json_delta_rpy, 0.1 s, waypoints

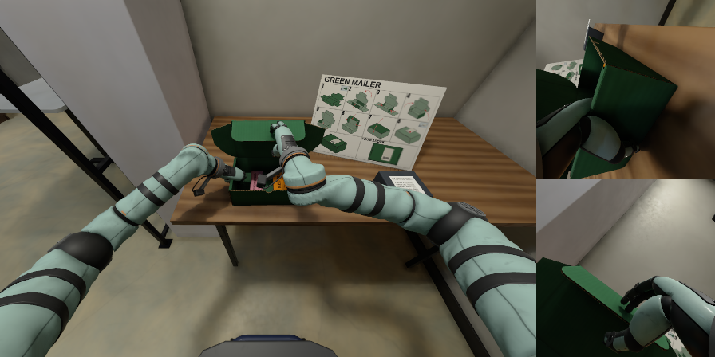R 611 -17 986, 73 25 -64, 66 1 75, 42, tips 13 11 104, 18 68 105, 4 63 105. L 627 112 797, 41 7 -91, -11 99 3, 4, tips 12 -29 104, 17 -44 105, 1 -46 105. Base. Head 0 34. Camera 197 -1 1280, 68 0 -73, 0 -100 0

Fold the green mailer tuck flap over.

{"right": {"position": {"x": 0.8, "y": 1.7, "z": 35.5}, "rotation": {"roll": 0.1, "pitch": 6.2, "yaw": 0.0}, "grip": 0.52, "thumb": {"thumb_x": 0.1, "thumb_y": 0.0, "thumb_z": 0.0}, "index": {"index_x": -0.1, "index_y": -0.3, "index_z": 0.6}, "middle": {"middle_x": -0.5, "middle_y": 1.9, "middle_z": -0.1}}, "left": {"position": {"x": 0.8, "y": 1.7, "z": -8.4}, "rotation": {"roll": -0.1, "pitch": -0.5, "yaw": 0.5}, "grip": 0.00, "thumb": {"thumb_x": 4.7, "thumb_y": -27.7, "thumb_z": -13.8}, "index": {"index_x": -1.4, "index_y": 18.5, "index_z": -10.1}, "middle": {"middle_x": 3.0, "middle_y": 11.5, "middle_z": -5.8}}, "base": {"forward": -0.2, "left": 0.3, "turn_left": -0.1}, "head": {"pan": 0.4, "tilt": 0.0}}
